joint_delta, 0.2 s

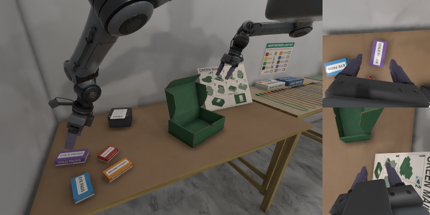R joints 28 61 -48 123 -65 -22 38, 371 -204 244, 18 37 -91, 98 0 19, 56. L joints 38 62 -66 63 -43 -29 -42, 467 633 109, 20 37 -91, 87 -49 -1, 79. Torso joints 618. Base. Camera -133 676 461, 71 -57 -41, -63 -78 -1

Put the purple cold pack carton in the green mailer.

R497505500503501501500500 L496502500505500499504500 B521515506
